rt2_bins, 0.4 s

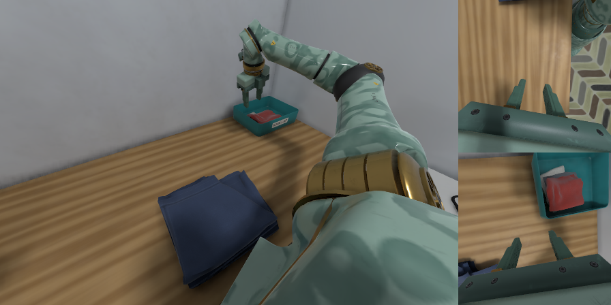R 461 -588 1010, 9 -28 -95, -28 -93 25, 56. L 487 224 1033, -6 -25 -97, -82 56 -9, 36. Base. Head -52 42. Camera 170 -66 1262, 46 -58 -67, -79 -62 0

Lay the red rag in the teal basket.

0 115 165 133 137 123 130 119 128 128 128 128 128 128 171 128 128 128 128 128
